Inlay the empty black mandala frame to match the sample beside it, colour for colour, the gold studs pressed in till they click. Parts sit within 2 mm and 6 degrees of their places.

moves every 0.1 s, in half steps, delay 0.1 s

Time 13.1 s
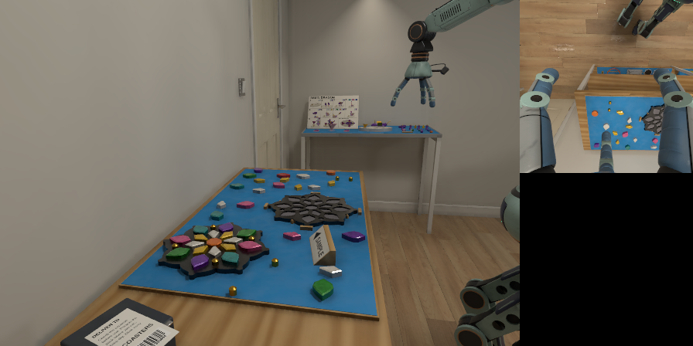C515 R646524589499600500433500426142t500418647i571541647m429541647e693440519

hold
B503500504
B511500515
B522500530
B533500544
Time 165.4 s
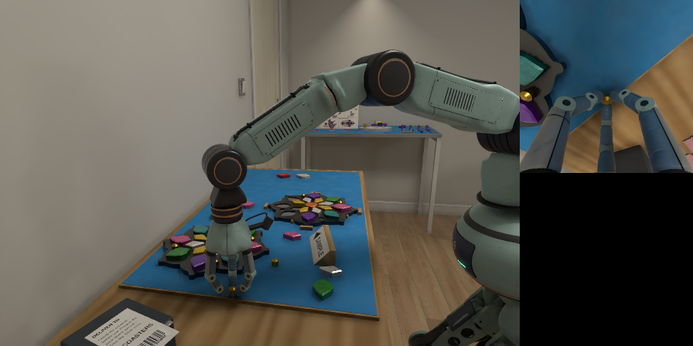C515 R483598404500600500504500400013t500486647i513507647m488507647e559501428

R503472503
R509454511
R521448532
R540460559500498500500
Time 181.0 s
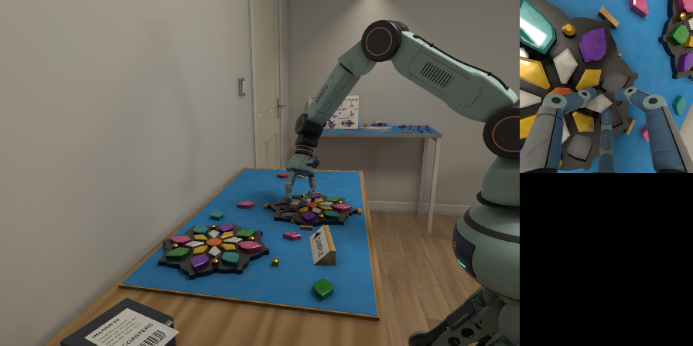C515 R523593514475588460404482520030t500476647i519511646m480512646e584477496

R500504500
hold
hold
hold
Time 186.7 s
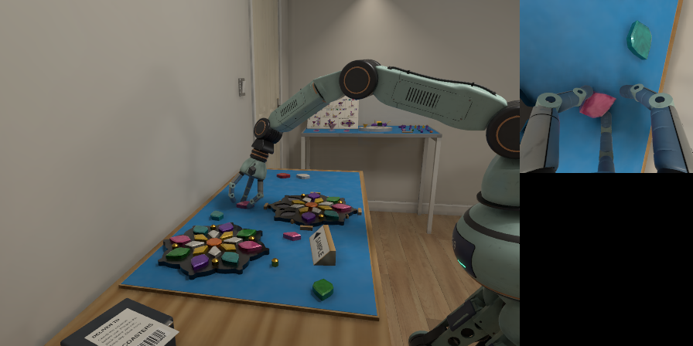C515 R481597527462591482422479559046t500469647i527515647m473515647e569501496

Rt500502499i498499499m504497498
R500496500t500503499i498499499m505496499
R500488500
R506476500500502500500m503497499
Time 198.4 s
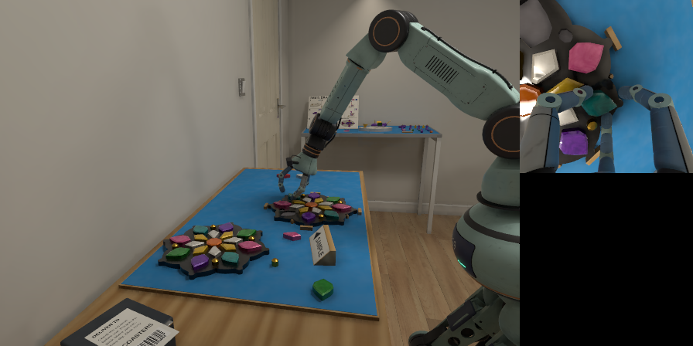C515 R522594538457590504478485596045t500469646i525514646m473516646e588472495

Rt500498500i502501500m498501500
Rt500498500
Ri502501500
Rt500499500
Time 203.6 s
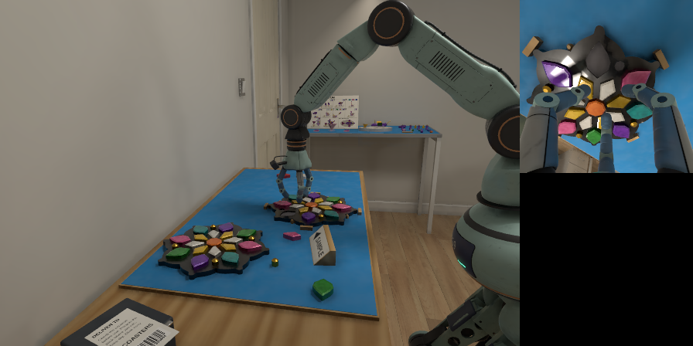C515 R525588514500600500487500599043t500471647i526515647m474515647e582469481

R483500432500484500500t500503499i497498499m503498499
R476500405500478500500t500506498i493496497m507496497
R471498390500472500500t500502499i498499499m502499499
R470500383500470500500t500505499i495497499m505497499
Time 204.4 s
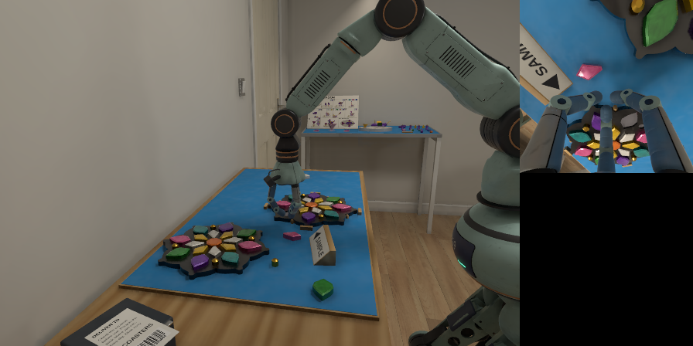C515 R515588474500600500455500589014t500484645i513507644m487507644e578467463

R470500386499472499500t500499501i502501502m498501502
R470504386497472500500i501501501
R471506390499474501500
R477514410499478501500
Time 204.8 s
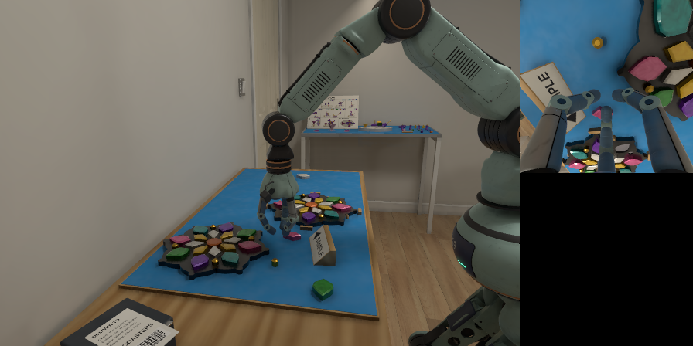C515 R509588448500600500436500577021t500482647i516509647m484510647e574469451

R483518435497484500500
R490516465499492499500
R496510487500496500500
R500506497
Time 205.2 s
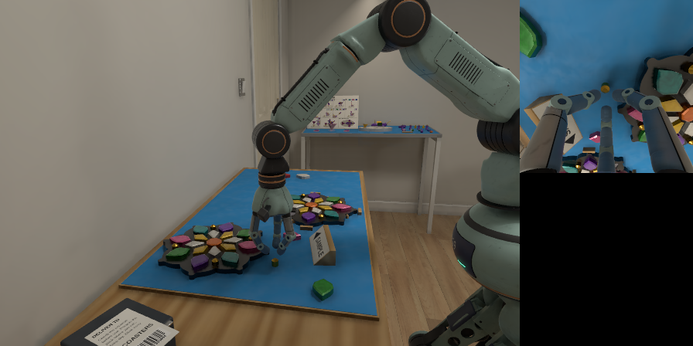C515 R505591433501600500427500569021t500482647i516509647m484509647e571474444

R500502500499500501500
hold
hold
hold
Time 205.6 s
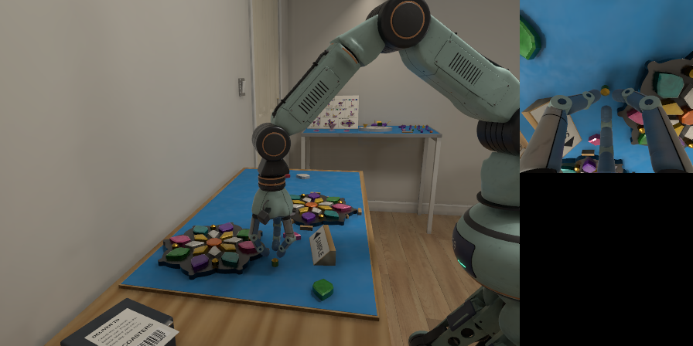C515 R505592432500600500427500568021t500482647i516509647m484509647e571474444

R501506499
R501512499
R500518497
R500522497
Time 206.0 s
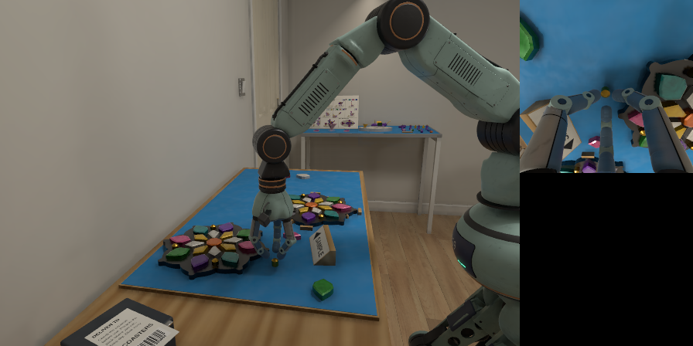C515 R505594432500600500427500568021t500482647i516509647m484509647e570475443

R501520499
R501516499
R500508500
hold
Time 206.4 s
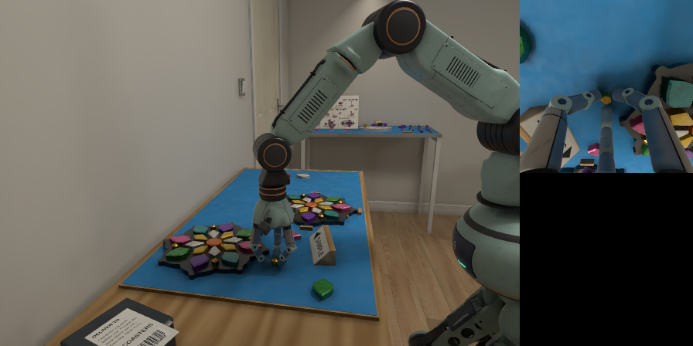C515 R505598431500600500427500568021t500482647i516509647m484509647e569477443

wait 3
Rt500505500i495497500m505497500
hold
Rt500505500m505497500
Rt500501500m502499500
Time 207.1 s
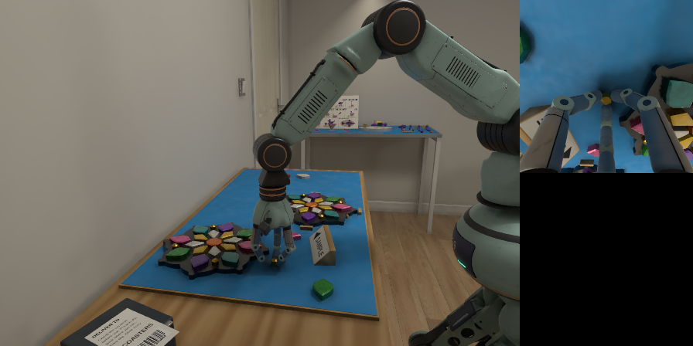C515 R505598432500600500427500568015t500485647i513508647m487508647e568477443

Rt500503499i496498498m504497498
Rm504497497
R500496500
R500490500i497498498m504498498
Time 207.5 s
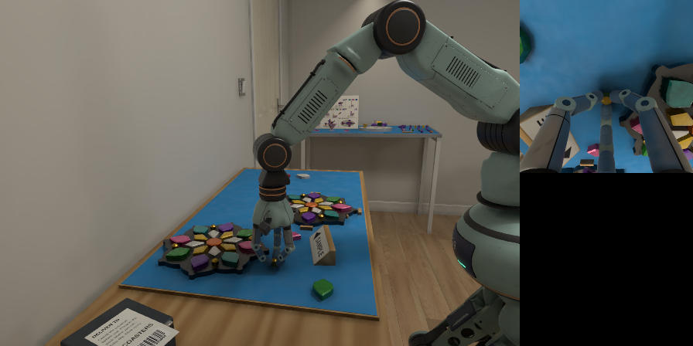C515 R505598432500600500427500568013t500486647i512507647m487507647e568477443

R501474504500498500500
R501456513500494500500
R503454534500486500500
R507466561500476500500
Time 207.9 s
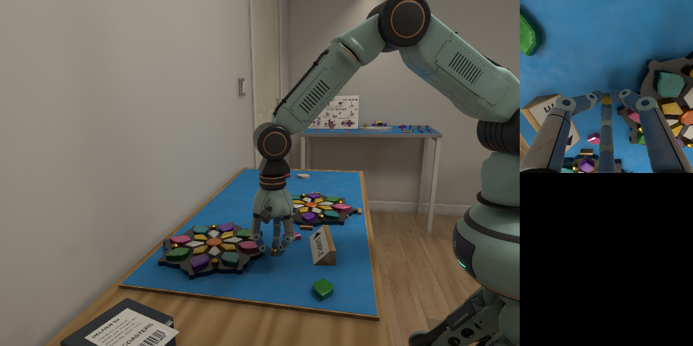C515 R505591434500600500424500565013t500486647i512507647m487507647e571474444

R509480585500466500500
R510492603499458499500
R513498612500452497500
R513500615501452499500
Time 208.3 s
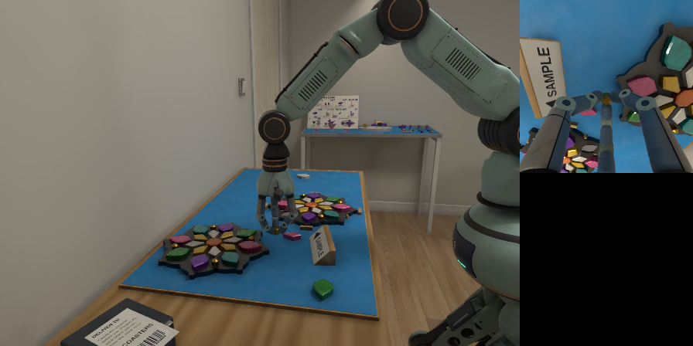C515 R507587454500600499409500542013t500486647i512507647m487507647e574469452

R512500613500452500500
R513500615500452500500
R512502613500452500500
R512502613501452501500
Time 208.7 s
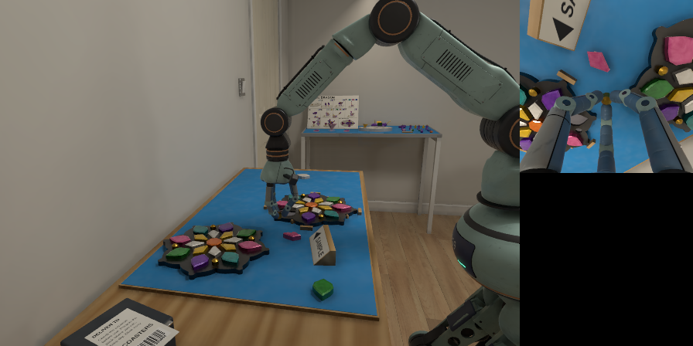C515 R510587479500600499400500506013t500486647i512507647m487507647e575470464

R513500612503452500500
R512498607501454499500
R510504595500460500500
R507512575500468500500
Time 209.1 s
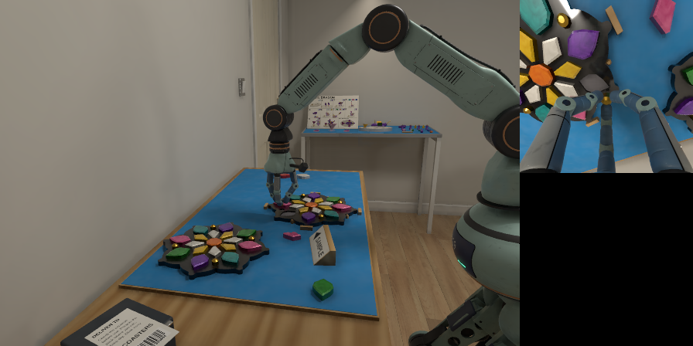C515 R512587504500600499404500471013t500486647i512507647m487507647e576473476

R506520548501480501500
R503530523503490500500
R501528507
R499520501
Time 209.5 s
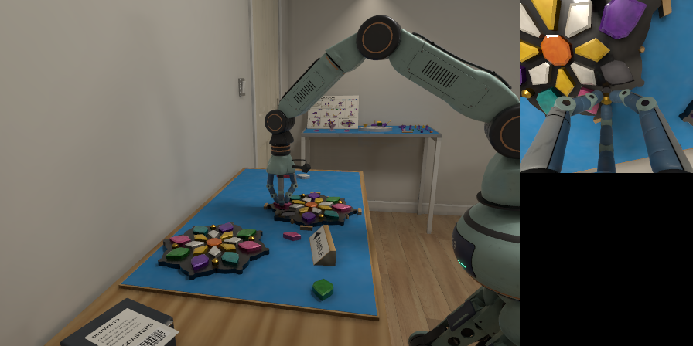C515 R513592513500600500409500458013t500486647i512507647m487507647e575477482

R500508500
hold
hold
hold
hold
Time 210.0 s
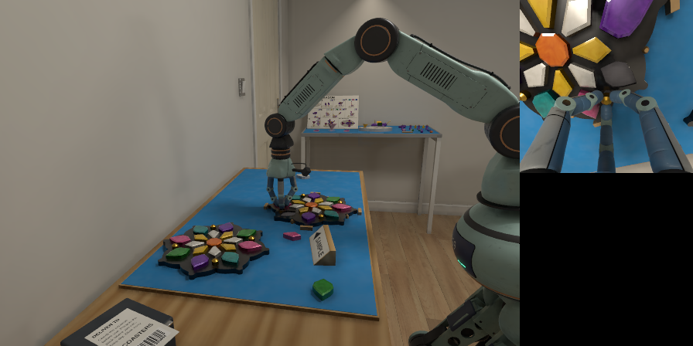C515 R513594513500600500409500459013t500486647i512507647m487507647e574478482

hold
R499502499
hold
R499504499
R500506500
R500508500
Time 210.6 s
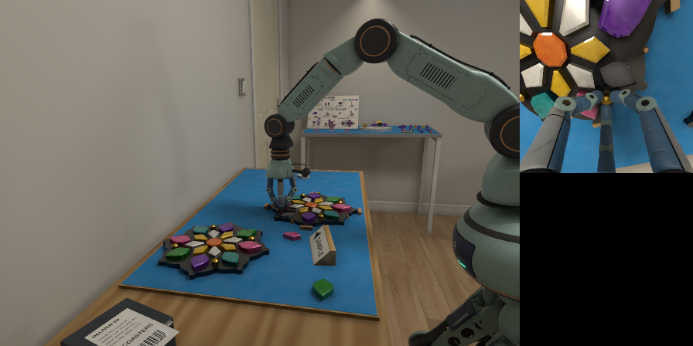C515 R513595513500600500409500459013t500486647i512507647m487507647e574479482

R500508500
R500508500
Rt500503498i497500499m502498499
hold
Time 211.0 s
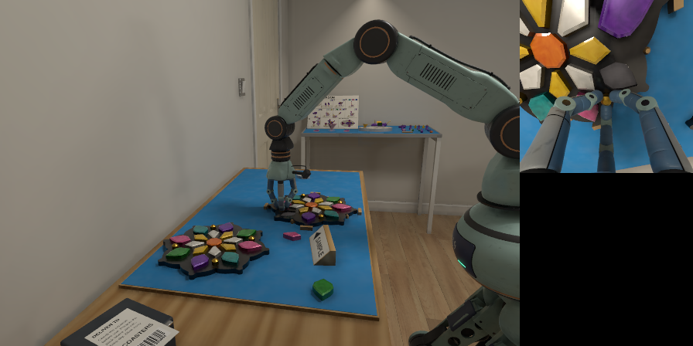C515 R513596513500600500409500459012t500485647i513507646m488507647e574479482

hold
hold
Rt500503499i498499499m501499499
Rt500501500i499500500m501500500
Rt500499500i501501500m499501500
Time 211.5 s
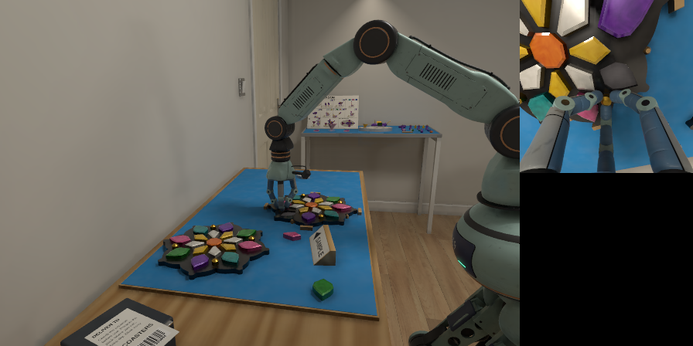C515 R513596513500600500409500459013t500485647i513507646m488507647e574479482

Rt500497500i502502500m498501500
Ri502501500m498501500
hold
R500500500
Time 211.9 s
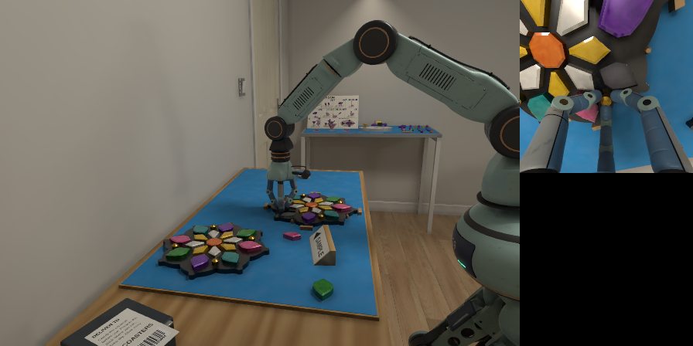C515 R513596513500600500409500459016t500483647i514508646m487507646e574480482

R500496500m498501500
R500490500t500499500i501501500
R500480500
R500476500t500501500
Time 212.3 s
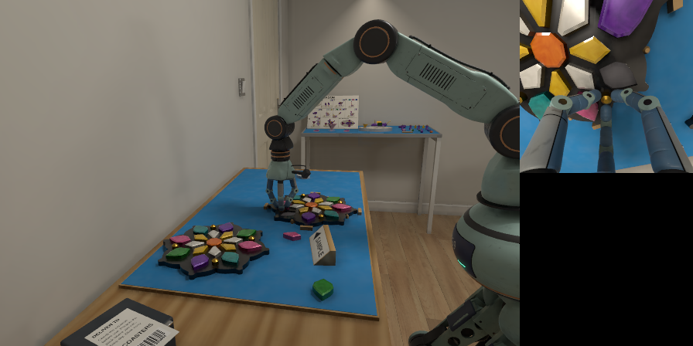C515 R513595513500600500409500459018t500482647i515508647m485508646e574479482

R500480500t500501500
R499484499
hold
R500498500
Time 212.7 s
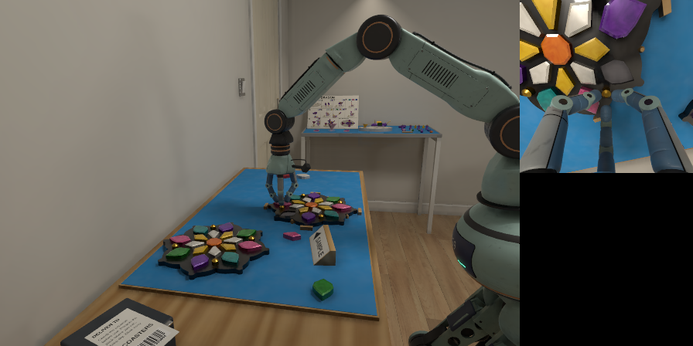C515 R513591513500600500409500459019t500483647i515509646m485508646e575477481

hold
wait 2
R500502500499500501500t500505500i496498500m504498500
R501504501
R501506501t500505500i496498500m504498500
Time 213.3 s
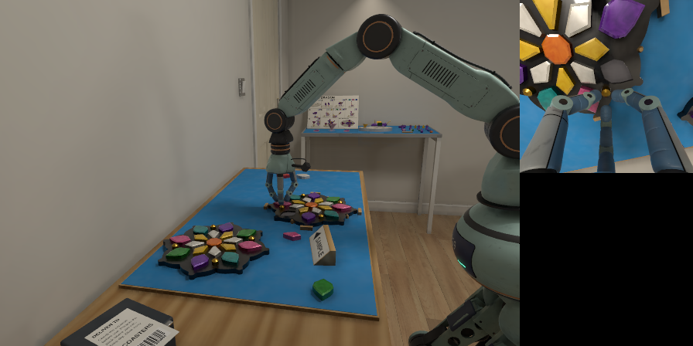C515 R513590513500600500409500459017t500484647i515509646m485508646e575476481

R500508500501498501500t500505500i496497500m504498500
R500508500t500505500i496497500m504498500
R500508500t500505500i496497500m504498500
R500512500t500505500i495498500m504498500
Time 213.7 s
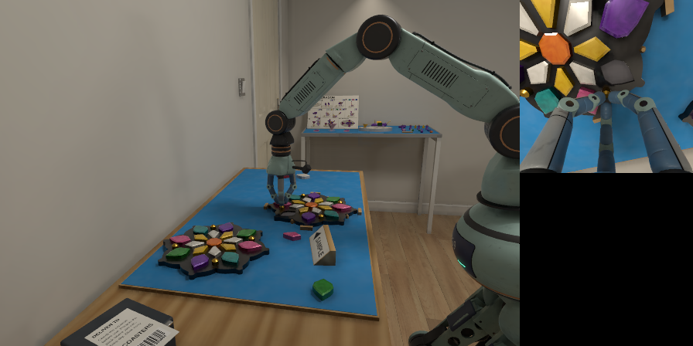C515 R513592513499600500409499458005t500491647i510506647m490506647e575477482

R500514500t500504500i495498500m505498500
R500514500t500502499i498499499m501499499
R501518501t500505497i494497496m505497496
R501522501t500506496i492495495m507495495
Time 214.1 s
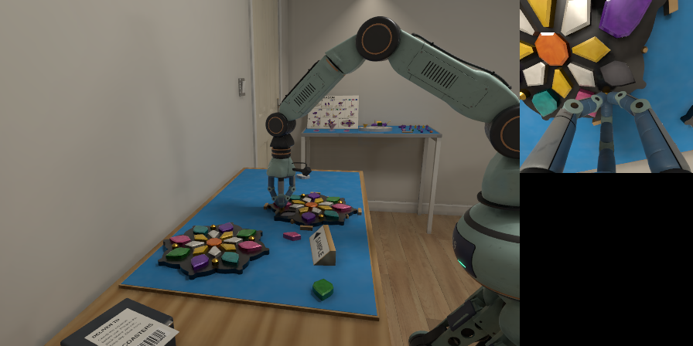C515 R513593513499600500409499458000t500493648i508505648m493505648e575478482

R500522500
hold
hold
R500510500t500504498i495497497m504497497
R500500500t500491500i506503500m493504500
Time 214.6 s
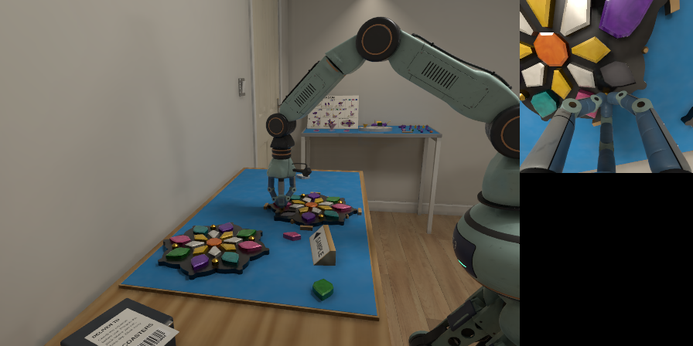C515 R513594513498600500409499458000t500493647i508505646m493504646e575478482

R500492500t500477500i518510500m481511500
R500486500t500472501i522513501m477513501
R501474493500496500500t500480500
R503468477500486500500i510506500
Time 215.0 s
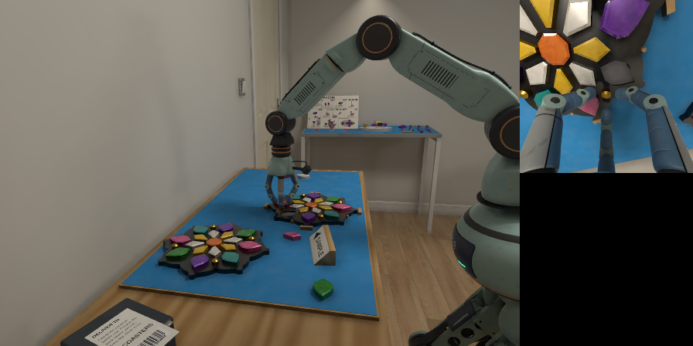C515 R513592513499600500409499457041t500470647i524514647m476514647e575477482

R507478450500470500500
R511488424500454500500
R512496400499440499500
R515498385499432499500
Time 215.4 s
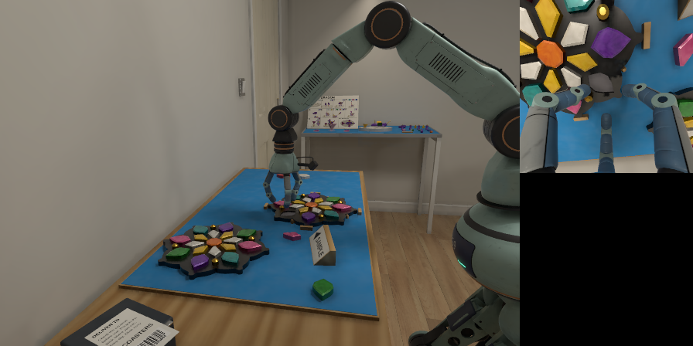C515 R515587500499600500424499435054t500465647i530518647m470517647e578471476

R515500383499430499500
R517500384499428499500
R517500381499426499500
R517498381497430500500
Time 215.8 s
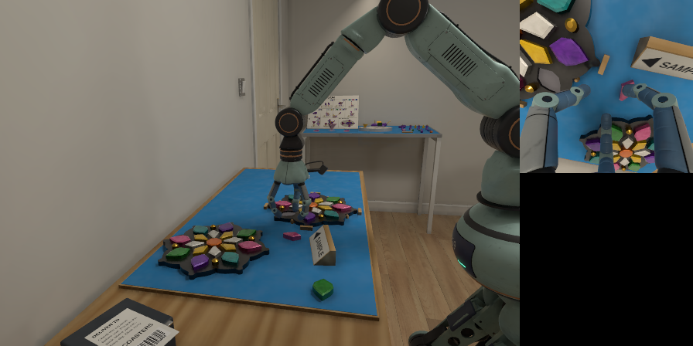C515 R519587473500600500470500405054t500465647i530518647m470517647e580465464

R515498383499430501500
R517500381500428500500
R515500380499426499500
R515500383499430499500
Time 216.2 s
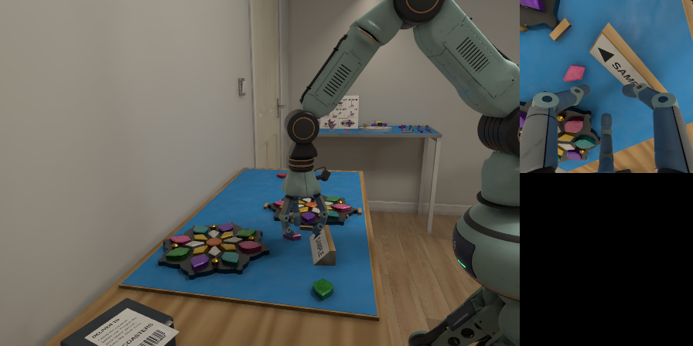C515 R523587447499600500525500403054t500465647i530518647m470517647e582461452

R515500383499430499500
R515500383497430500500
R515504383497428500500
R515508388500432500500
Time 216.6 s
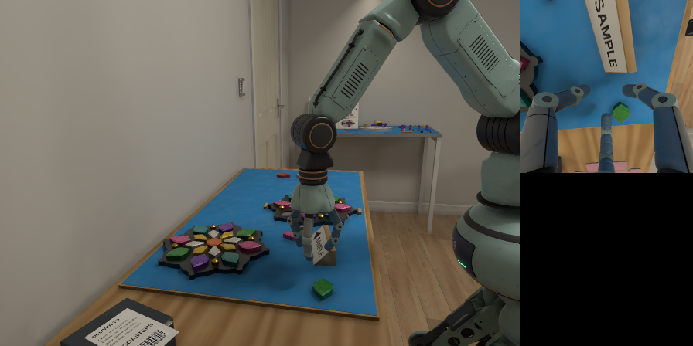C515 R527587421500600500572500430054t500465647i530518647m470517647e583461441

R512518411500446500500
R510524436497462500500
R504518465497478500500
R501510484
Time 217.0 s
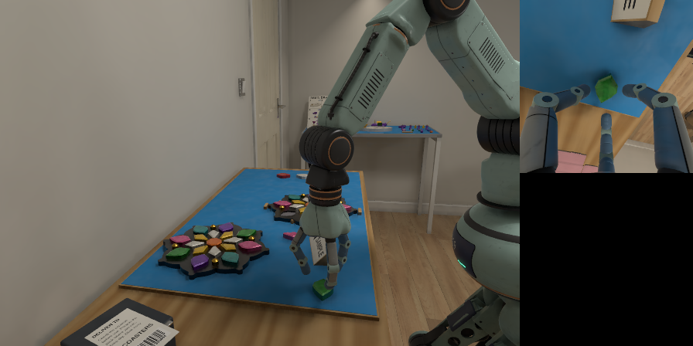C515 R529591403500600500593500462054t500465647i530518647m470517647e581465430

R501506496
R500502500500500500500
hold
R500500500
hold
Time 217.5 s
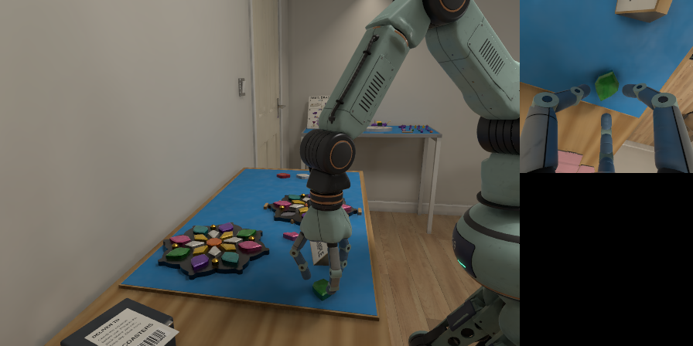C515 R529592402500600500593500463054t500465647i530518647m470517647e581465429

hold
R501506499
R503514497
R503520494
R501522496
R500520497
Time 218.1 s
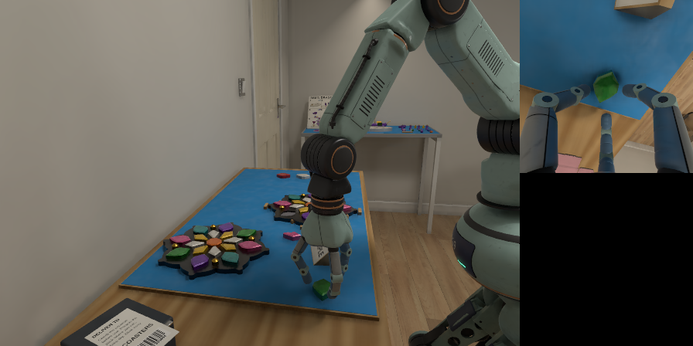C515 R530595401500600500593500463054t500465647i530518647m470517647e579468428

R500516500500498500500
R500508500
hold
hold
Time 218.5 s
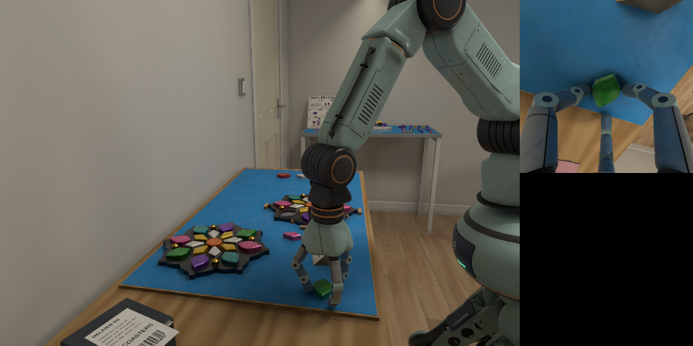C515 R530598401500600500593500464054t500465647i530518647m470517647e578469428

R500500500
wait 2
Rt500505500i496497500m505497500
hold
Rt500505500i496497500
Rt500505500i496498500m504498500
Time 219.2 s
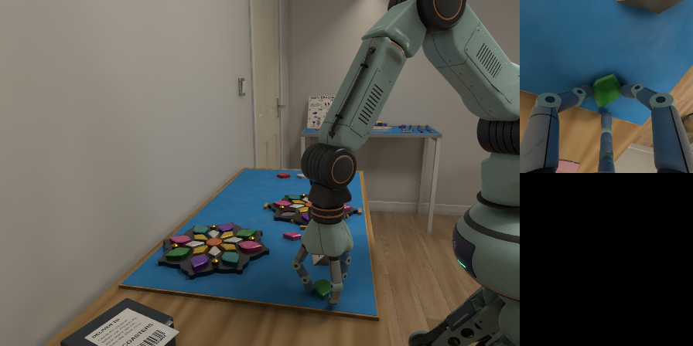C515 R530598401500600500593500464046t500469647i527516647m474515647e578469428

Rt500502499i497498499m503498499
Rm502499499
R500496500
R500490500
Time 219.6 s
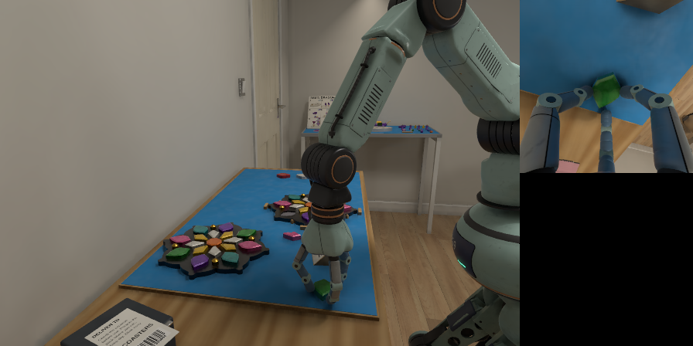C515 R530598401500600500593500464043t500469646i526516647m477513646e578469428

R499474504500502500500
R499454513500504500500
R496450535500508500500
R492464565499514499500
